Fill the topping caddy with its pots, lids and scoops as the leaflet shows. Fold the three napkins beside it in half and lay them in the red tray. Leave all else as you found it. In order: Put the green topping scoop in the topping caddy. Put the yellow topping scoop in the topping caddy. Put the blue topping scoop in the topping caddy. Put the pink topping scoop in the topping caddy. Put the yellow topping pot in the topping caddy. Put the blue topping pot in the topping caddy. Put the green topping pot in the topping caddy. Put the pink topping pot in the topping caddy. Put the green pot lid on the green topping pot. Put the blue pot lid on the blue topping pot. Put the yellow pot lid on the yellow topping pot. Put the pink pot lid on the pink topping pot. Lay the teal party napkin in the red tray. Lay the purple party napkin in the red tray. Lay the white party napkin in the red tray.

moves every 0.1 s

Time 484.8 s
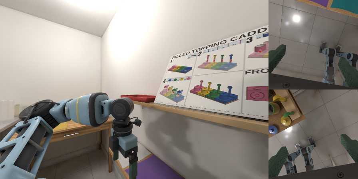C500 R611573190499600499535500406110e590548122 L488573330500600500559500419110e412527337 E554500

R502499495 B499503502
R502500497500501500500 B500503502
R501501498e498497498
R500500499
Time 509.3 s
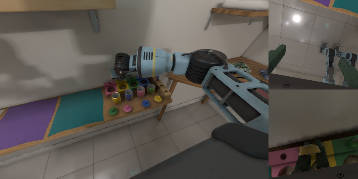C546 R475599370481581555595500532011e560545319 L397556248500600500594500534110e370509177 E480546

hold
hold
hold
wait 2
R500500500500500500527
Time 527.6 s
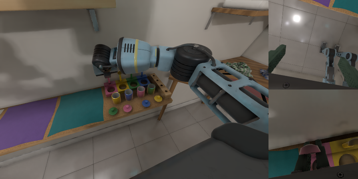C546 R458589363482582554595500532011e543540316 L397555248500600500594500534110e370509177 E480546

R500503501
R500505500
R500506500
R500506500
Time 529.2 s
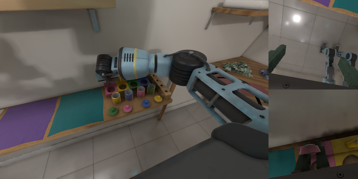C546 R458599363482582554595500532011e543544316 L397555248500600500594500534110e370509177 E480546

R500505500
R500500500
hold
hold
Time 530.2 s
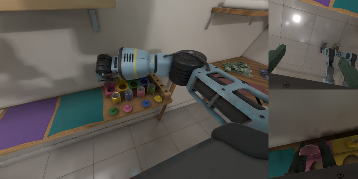C546 R458599363482582554595500532033e543544316 L397555248500600500594500534110e370509177 E480546

hold
hold
hold
hold
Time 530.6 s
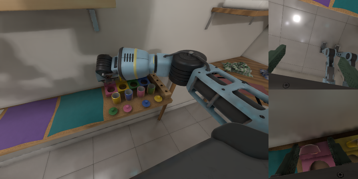C546 R458599363482582554595500532058e543544316 L397555248500600500594500534110e370509177 E480546

hold
hold
hold
hold
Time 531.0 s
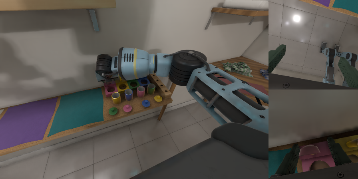C546 R458599363482582554595500532058e543544316 L397555248500600500594500534110e370509177 E480546

hold
hold
hold
hold
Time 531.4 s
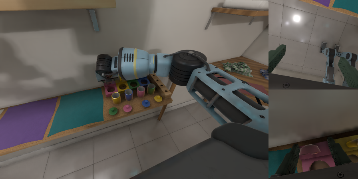C546 R458599363482582554595500532058e543544316 L397555248500600500594500534110e370509177 E480546

R502498496499500500500
R504494491
R505490485498500499500
R507489481497500499500
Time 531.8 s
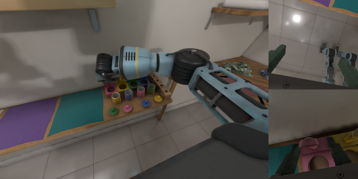C546 R459596360482583553595500532058e545543316 L397555248500600500594500534110e370509177 E480546

R510487475496500499500
R513488470495500498500
R515490468493500497500
R517494467491500497500
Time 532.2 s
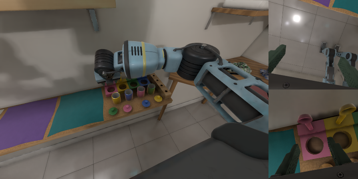C546 R464591348484587547595500532058e550539317 L397555248500600500594500534110e370509177 E480546

R519497467490501497500
R519500468490500496500
R515505474492500497500
R511511481494500498500
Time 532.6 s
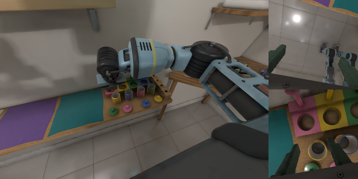C546 R471591335488593535595500532058e555538318 L397555248500600500594500534110e370509177 E480546

R505514490
R501513497
R500508500
hold
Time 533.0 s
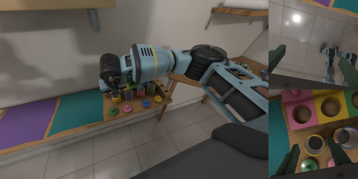C546 R473596332489594533595500532058e556541318 L397555248500600500594500534110e370509177 E480546

hold
hold
R500502500
R500504500
R500506500500500499500
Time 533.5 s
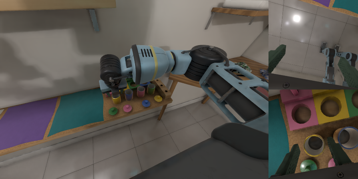C546 R473597332489594533595500532058e556541318 L397555248500600500594500534110e370509177 E480546

R500508501
R500510501
R500511500
R499510500
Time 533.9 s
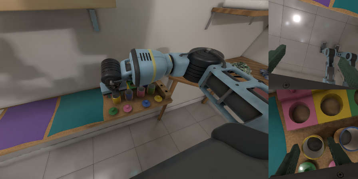C546 R473601332490594533595499532058e556543318 L397555248500600500594500534110e370509177 E480546

R499509500
R500507500
R501505500
hold
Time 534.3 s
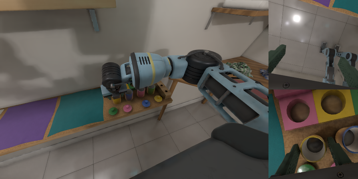C546 R473604332490594533595499532058e556545318 L397555248500600500594500534110e370509177 E480546

hold
hold
R500500500500500500496
hold
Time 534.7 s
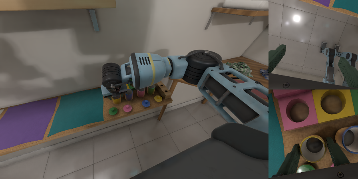C546 R473604332490594533595499532054e556545318 L397555248500600500594500534110e370509177 E480546

R500500500500500500496
hold
R500500500499500500496
hold
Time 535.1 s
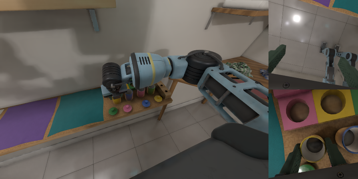C546 R473604332490594532595500532047e556545318 L397555248500600500594500534110e370509177 E480546

R500500500500500500496
hold
R499500500500500500496
R499500500500500500505
